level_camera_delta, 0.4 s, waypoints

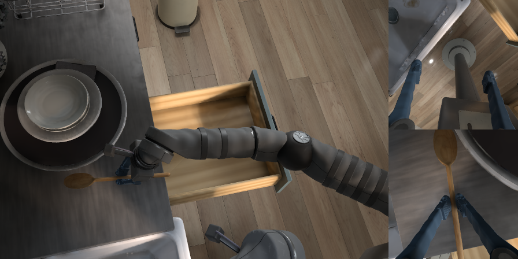R -120 1117 340, -42 91 -5, -12 0 99, 10. L 165 881 69, 0 100 0, 69 0 72, 124. Camera 2071, 7 91 40, 100 -7 0

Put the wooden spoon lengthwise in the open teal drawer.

R510500511501500500490
